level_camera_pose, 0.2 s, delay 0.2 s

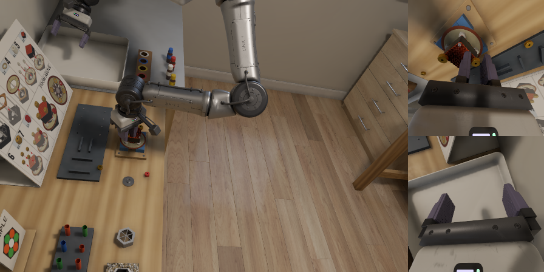R -344 729 1085, -24 68 -69, -97 -19 15, 94. L -64 778 703, 0 100 1, -70 0 -72, 21. Base. Camera 1657, 17 71 68, 97 -23 0
R414682521476568431403481515094 L484694426500600501430500428021 B500500500

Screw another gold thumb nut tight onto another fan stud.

L484695426500600500522500402021
